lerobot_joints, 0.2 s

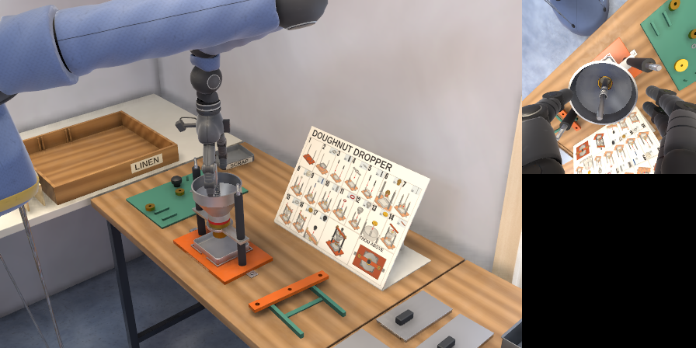R joints 103 37 -120 123 -66 -3 128, 611 -175 236, 0 -1 -100, 72 70 -1, 124, tips 0 -73 176, 15 73 178, -15 73 178. Torso joints 882. Base. Camera -269 -1366 1036, 58 66 -48, 74 -67 -3
{"j1.pos": 103.0, "j2.pos": 37.2, "j3.pos": -120.2, "j4.pos": 122.7, "j5.pos": -66.3, "j6.pos": -3.1, "j7.pos": 127.9, "grip.pos": 81, "thumb_x.pos": 0.0, "thumb_y.pos": -73.4, "thumb_z.pos": 176.3, "index_x.pos": 15.2, "index_y.pos": 72.6, "index_z.pos": 178.2, "middle_x.pos": -15.2, "middle_y.pos": 72.7, "middle_z.pos": 178.2, "t1.pos": 881.8, "forward.pos": 0.0, "left.pos": 0.0, "turn_left.pos": 0.0}

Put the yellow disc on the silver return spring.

{"j1.pos": 102.4, "j2.pos": 33.3, "j3.pos": -118.9, "j4.pos": 120.6, "j5.pos": -66.3, "j6.pos": -2.1, "j7.pos": 128.9, "grip.pos": 72, "thumb_x.pos": 0.0, "thumb_y.pos": -68.3, "thumb_z.pos": 176.3, "index_x.pos": 15.2, "index_y.pos": 60.8, "index_z.pos": 178.2, "middle_x.pos": -15.2, "middle_y.pos": 61.5, "middle_z.pos": 178.2, "t1.pos": 888.2, "forward.pos": 0.0, "left.pos": -0.1, "turn_left.pos": 0.0}
